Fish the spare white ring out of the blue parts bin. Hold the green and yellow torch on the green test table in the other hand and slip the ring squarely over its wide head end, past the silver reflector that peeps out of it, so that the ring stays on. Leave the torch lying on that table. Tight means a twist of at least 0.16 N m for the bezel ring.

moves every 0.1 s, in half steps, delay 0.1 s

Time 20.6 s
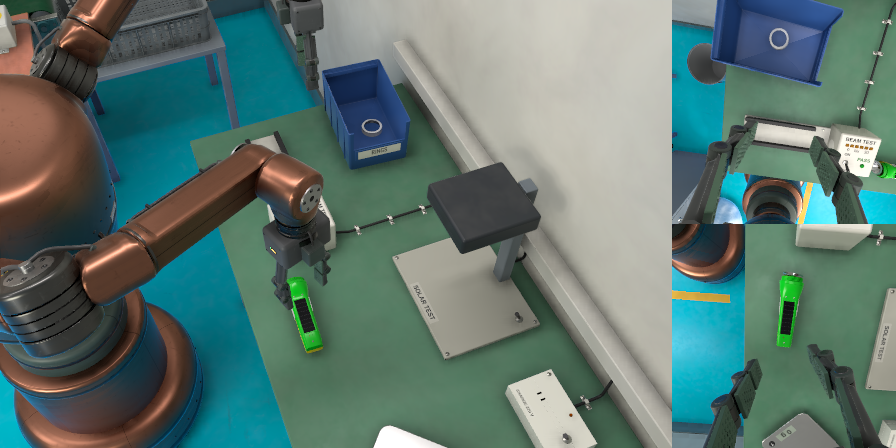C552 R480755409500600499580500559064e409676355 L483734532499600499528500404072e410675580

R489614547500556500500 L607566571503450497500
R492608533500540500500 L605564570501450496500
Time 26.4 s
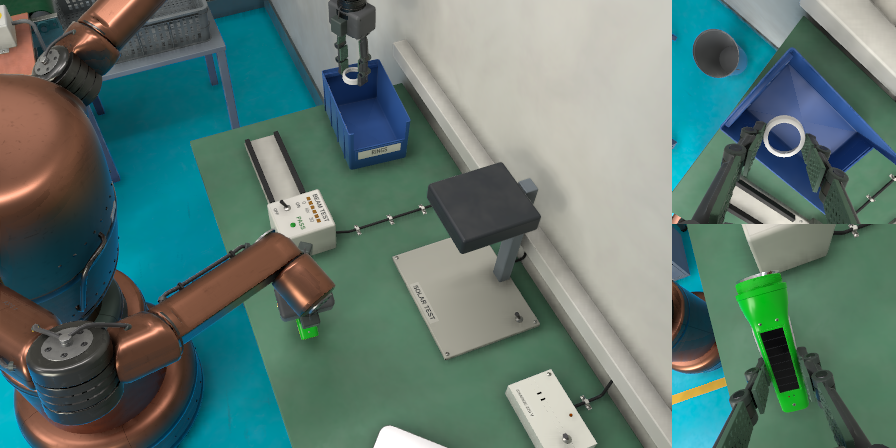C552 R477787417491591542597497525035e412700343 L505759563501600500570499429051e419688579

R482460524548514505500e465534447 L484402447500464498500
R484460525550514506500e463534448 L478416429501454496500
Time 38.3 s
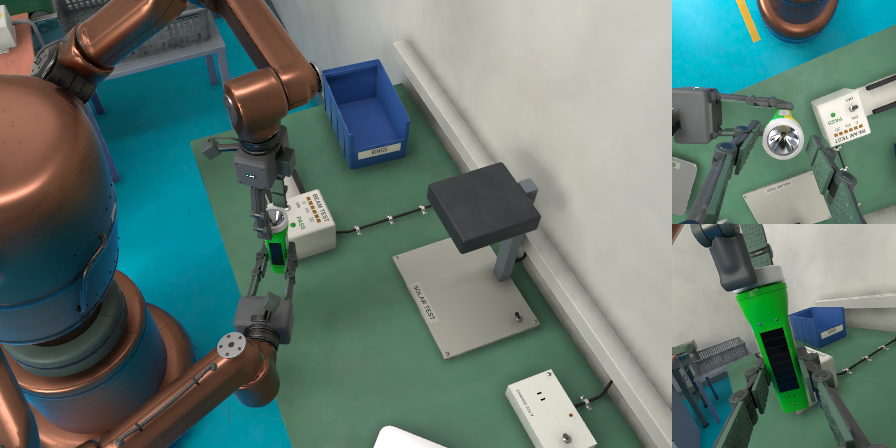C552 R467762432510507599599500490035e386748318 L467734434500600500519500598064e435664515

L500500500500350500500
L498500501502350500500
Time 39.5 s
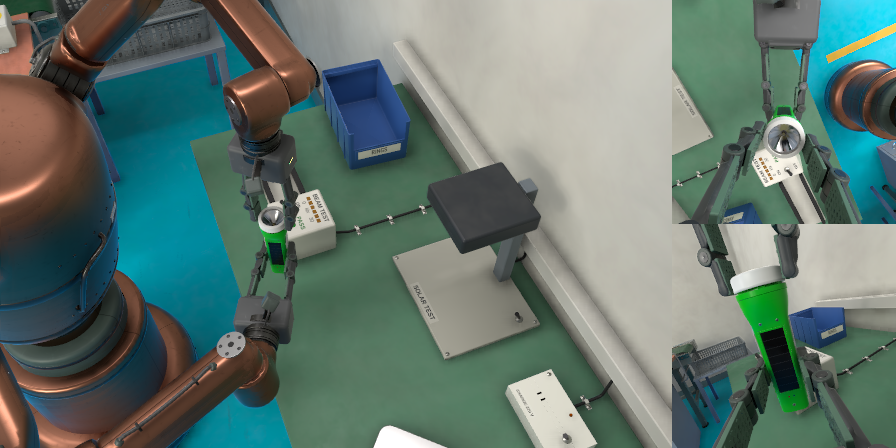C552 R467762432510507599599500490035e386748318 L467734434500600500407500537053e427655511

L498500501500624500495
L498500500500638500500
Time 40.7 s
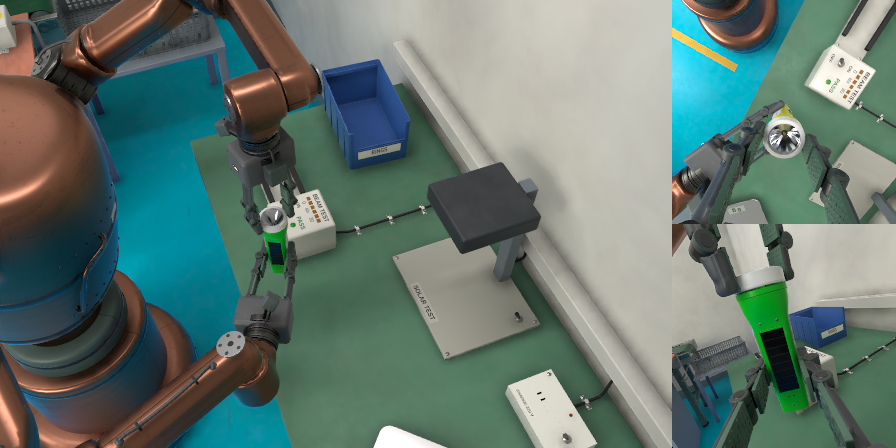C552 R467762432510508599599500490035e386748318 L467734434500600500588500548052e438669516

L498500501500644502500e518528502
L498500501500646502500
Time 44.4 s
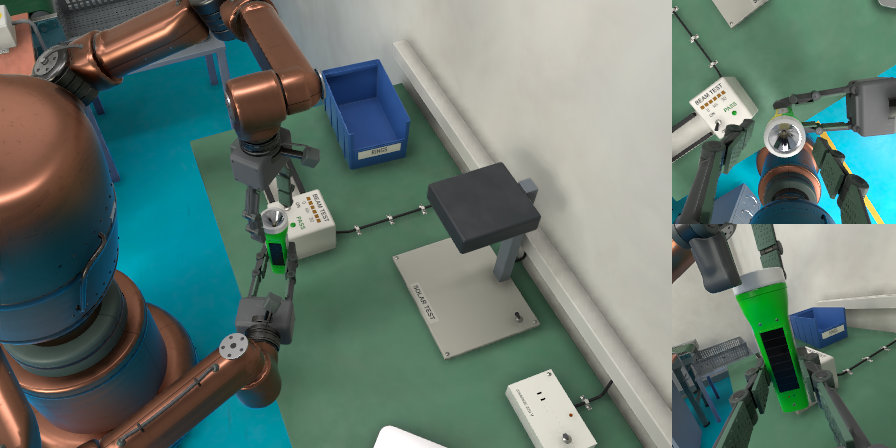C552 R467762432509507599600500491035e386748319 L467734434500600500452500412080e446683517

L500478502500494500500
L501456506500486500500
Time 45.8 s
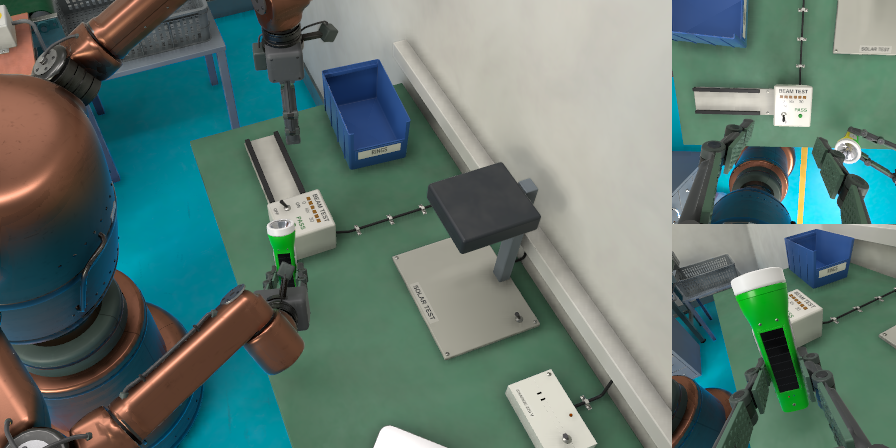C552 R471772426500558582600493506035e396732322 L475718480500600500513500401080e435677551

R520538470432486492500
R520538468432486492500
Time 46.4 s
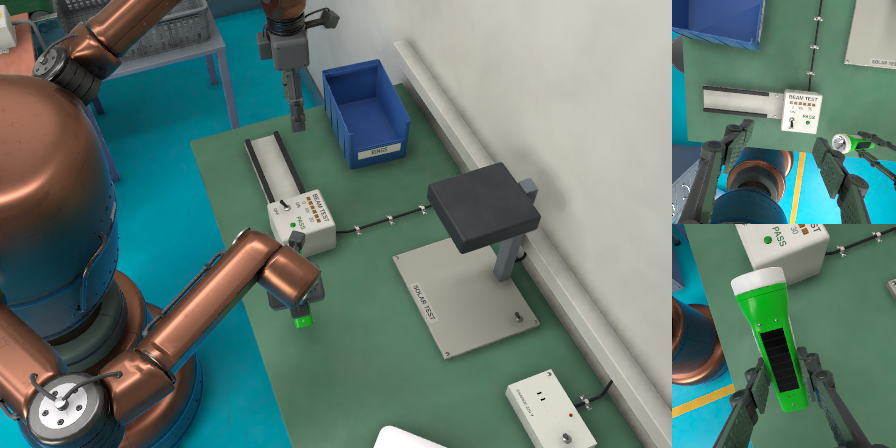C552 R476782419496592538597495522035e409718334 L476718486499600501519501402080e433678556

R516546475440488492500
R512554482450492492500
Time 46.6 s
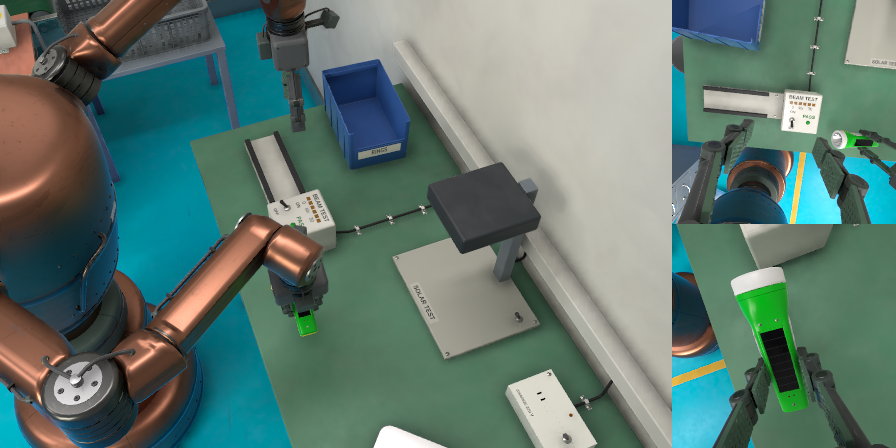C552 R477785416497598520596498526035e413715340 L476718486499600501519501402080e433678556

R505560489465494494500e529502544
R501556494479498495500 L498498500
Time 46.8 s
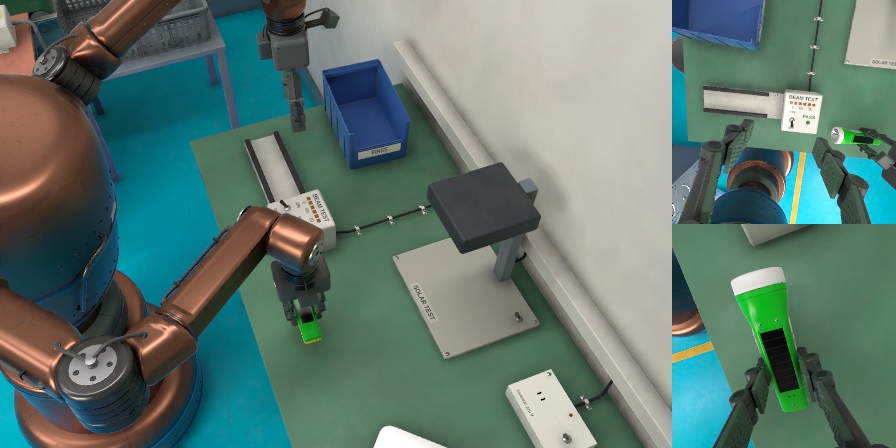C552 R479789415499600507596499529035e416714345 L476718486499600501519501402080e433678556

R499546498
R500530500
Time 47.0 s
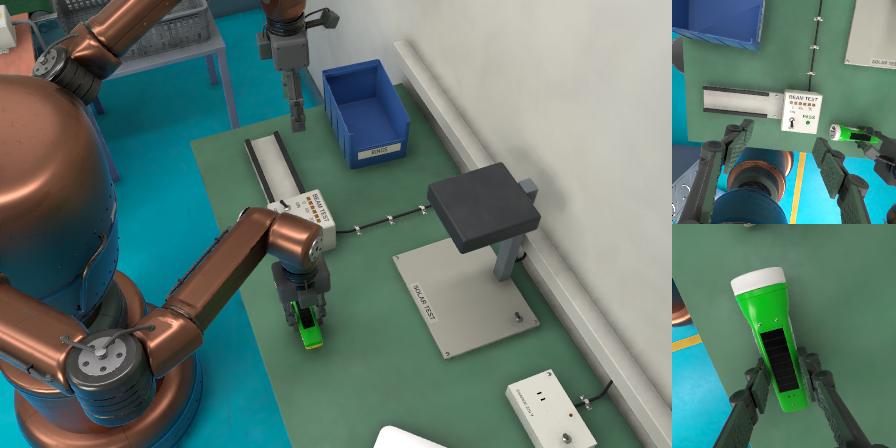C552 R479793414500600502596500529035e418714348 L476718486499600501519501402080e433678555

hold
hold
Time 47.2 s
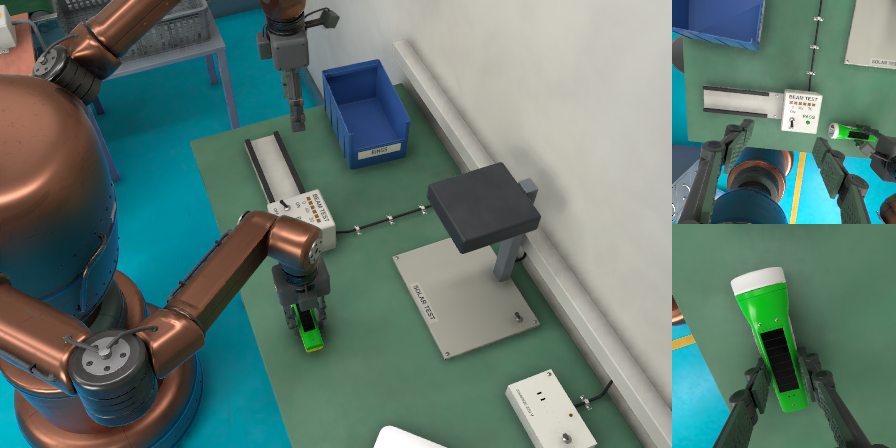C552 R479796414500600500596500529035e419715349 L476718486499600501519501402080e433678556

hold
R498500500
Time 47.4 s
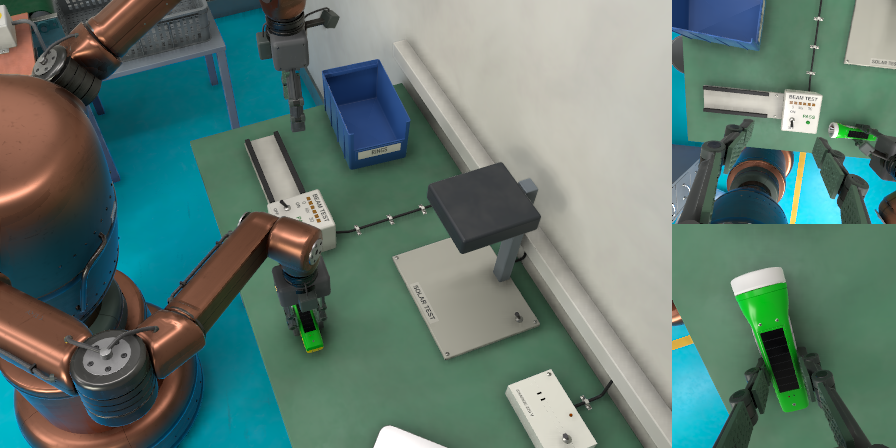C552 R479797414500600500596500529035e419716349 L476718486499600501519501402080e433678556

hold
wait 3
R498500500500500500531
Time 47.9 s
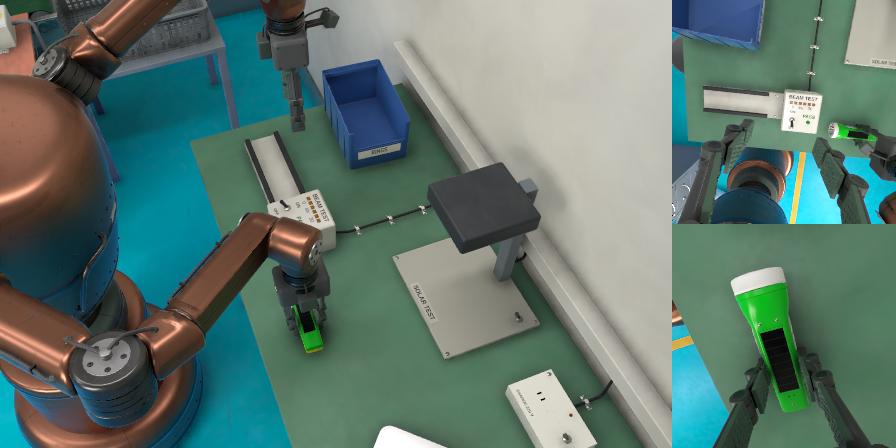C552 R479797414500600500596500529035e419716349 L476718486499600501519501402080e433678556

hold
hold
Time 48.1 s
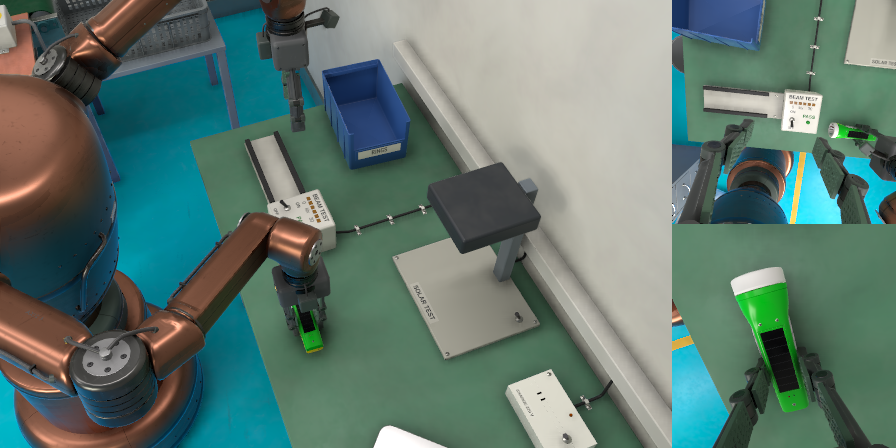C552 R479797414500600500596500529035e419716349 L476718486499600501519501402080e433678556

R500498500
hold
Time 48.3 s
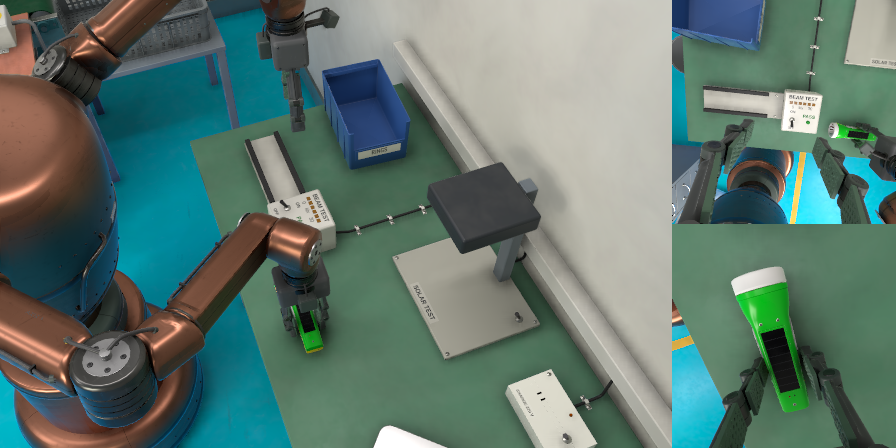C552 R479797414500600500596500529046e419716349 L476718486499600501519501402080e433678556

hold
hold
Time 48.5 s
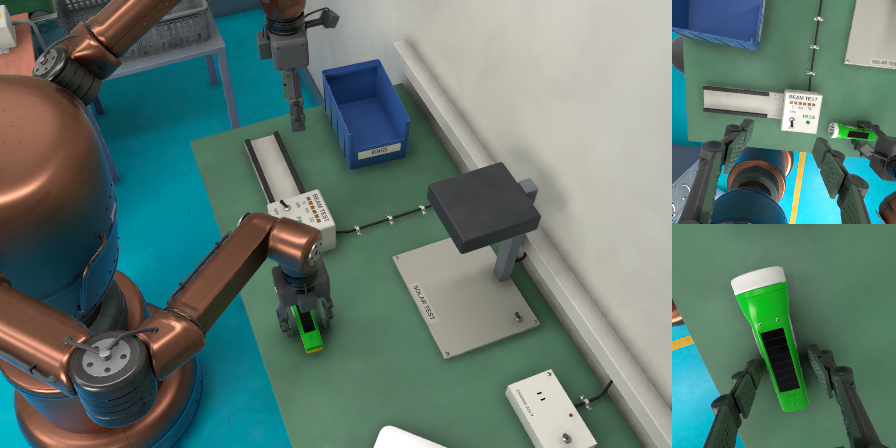C552 R479797414500600500596500529064e419716349 L476718486499600501519501402080e433678556

hold
R500496500
R500486500
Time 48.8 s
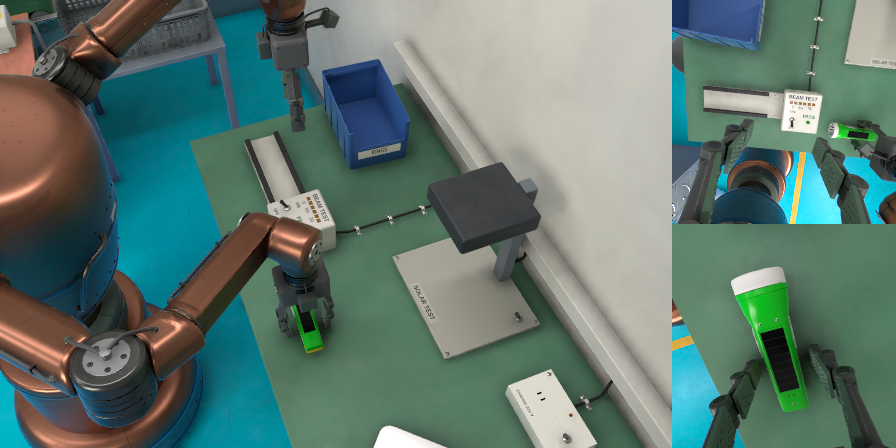C552 R479797414500600500596500529066e419716349 L476718486499600501519501402080e433678556

R500470500
R498446500
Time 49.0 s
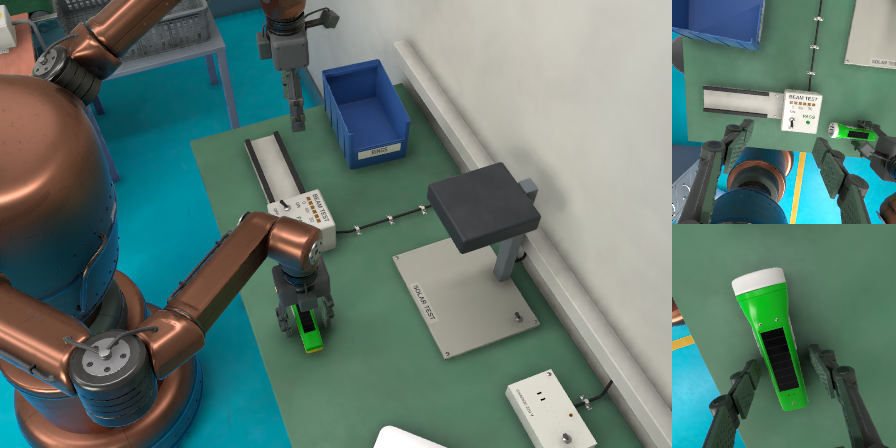C552 R479796414500600500596500529066e419716349 L476718486499600501519501402080e433678556

R498422500
R500398500
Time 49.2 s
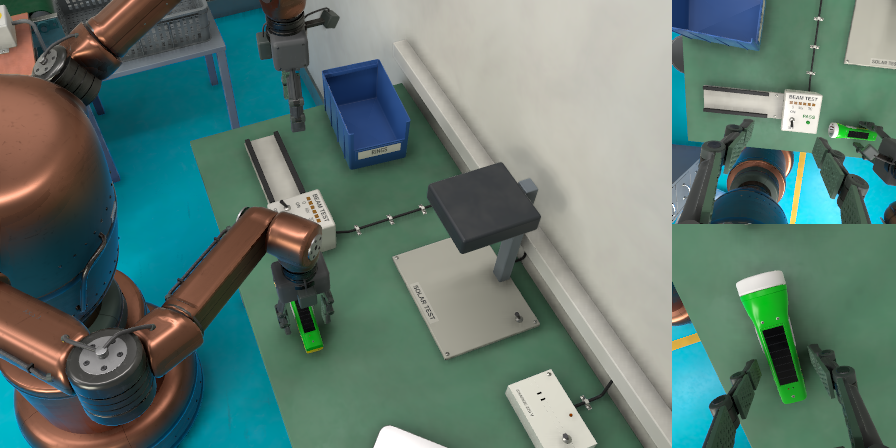C552 R479792414500600500596500529066e419714348 L476718486499600501519501402080e433678556

R500384502e492438506
R500388502e490438506
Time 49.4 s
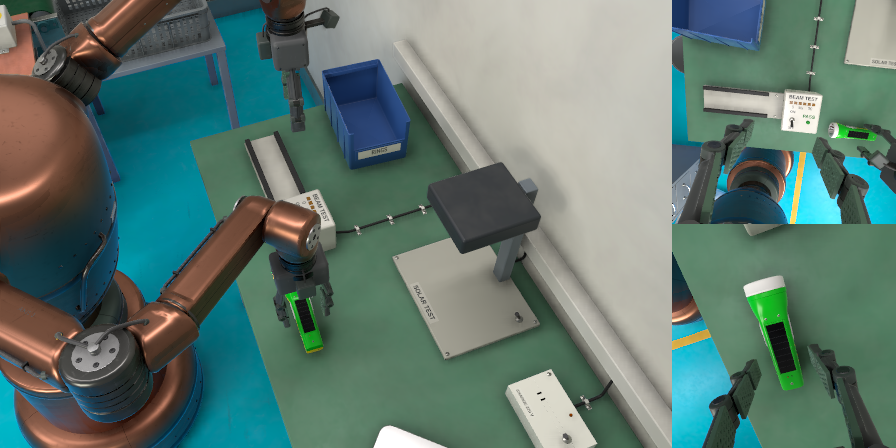C552 R479786414501600500596499529066e418711348 L476718486499600501519501402080e433678556

R498400500
R498424500
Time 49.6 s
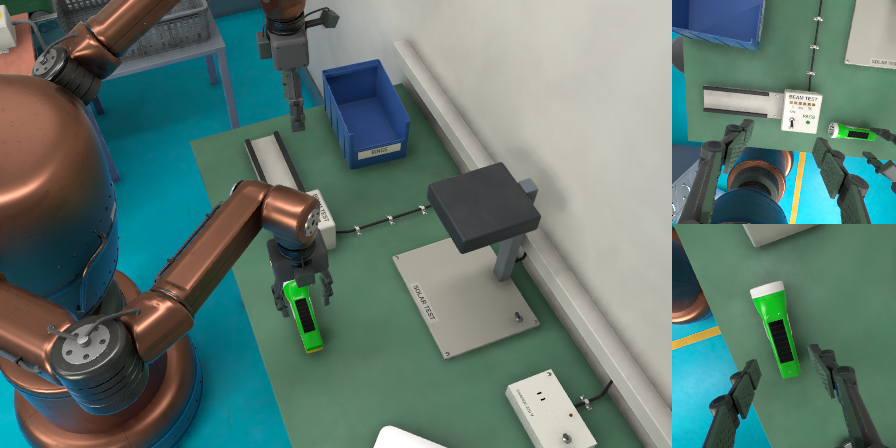C552 R479774415501600500596499529066e417705349 L476718486499600501519501402080e433678556

R498446500
R498470500
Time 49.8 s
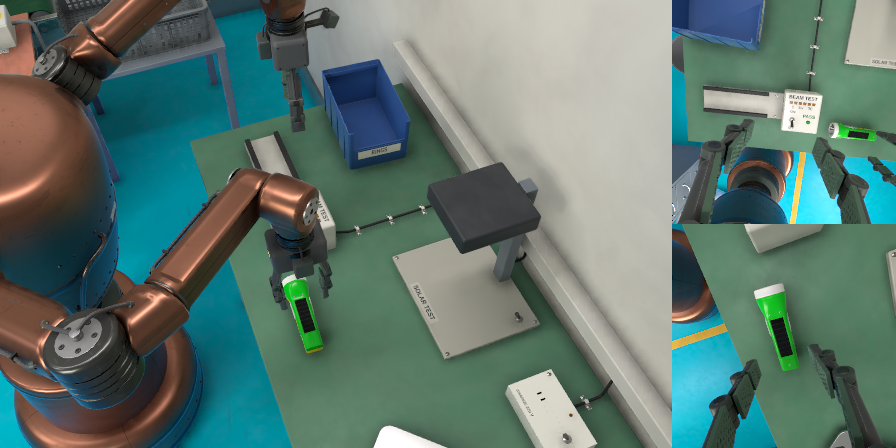C552 R479768414501600500596499529066e416702349 L476718486499600501519501402080e433678556

hold
R500494500
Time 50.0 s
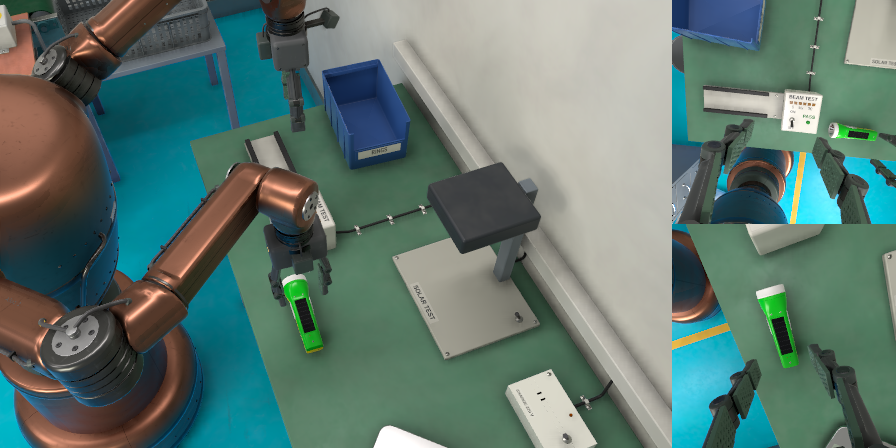C552 R478766414500600500596500529066e416700349 L476718486499600501519501402080e433678556

hold
hold
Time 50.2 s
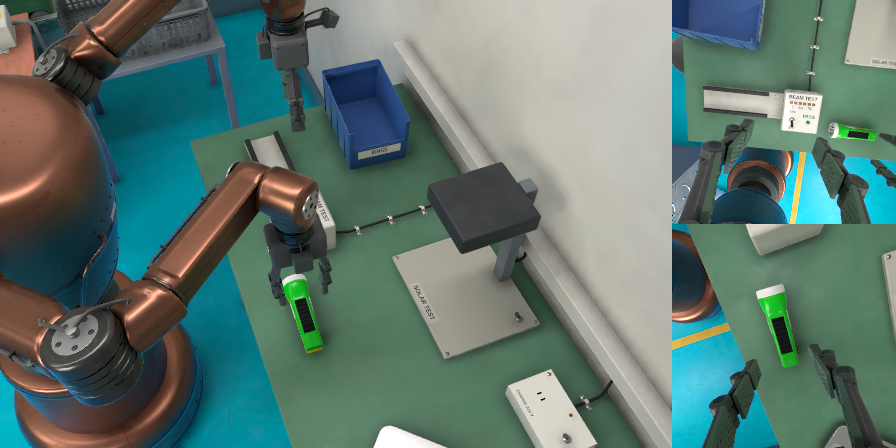C552 R479766414500600500596500529066e416700349 L476718486499600501519501402080e433678556

hold
hold
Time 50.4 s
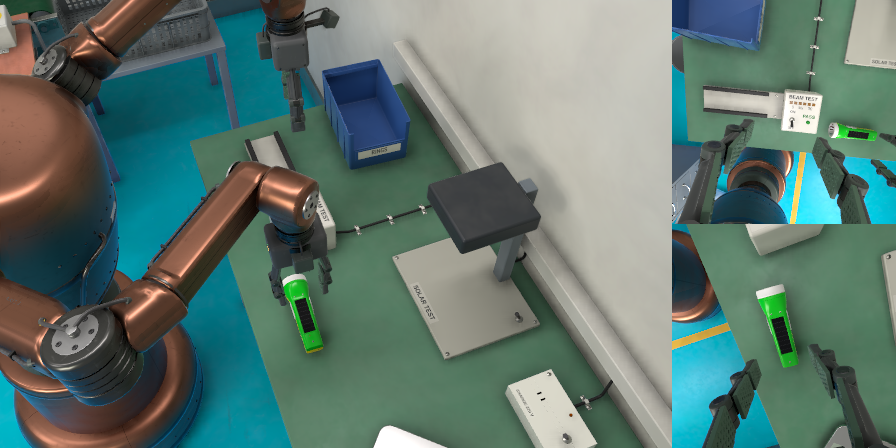C552 R479765414500600500596500529066e416700349 L476718486499600501519501402080e433678556

hold
hold
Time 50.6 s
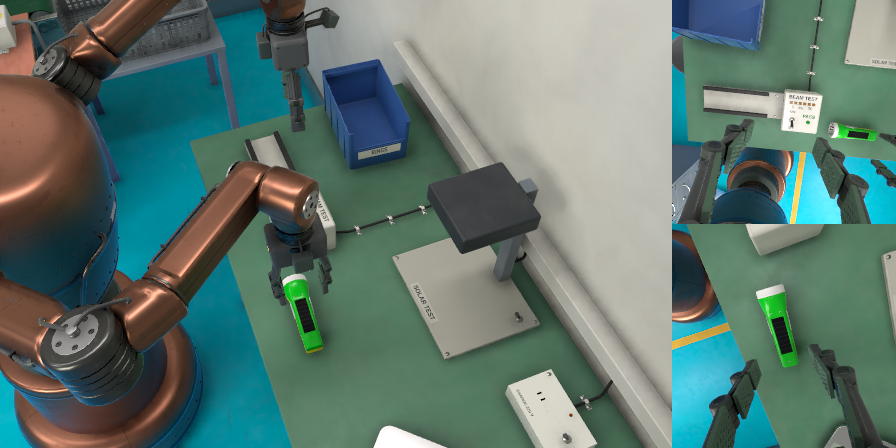C552 R479765414500600500596500529066e416700349 L476718486499600501519501402080e433678556

hold
hold
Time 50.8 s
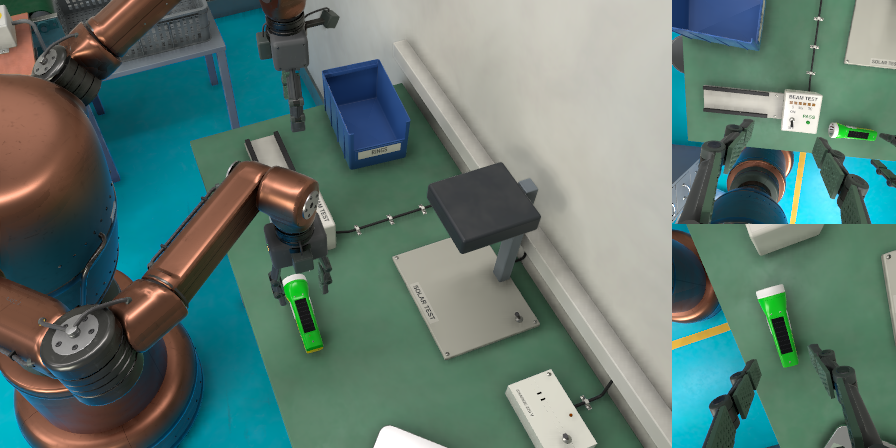C552 R479765414500600500596500529066e416700349 L476718486499600501519501402080e433678556

done
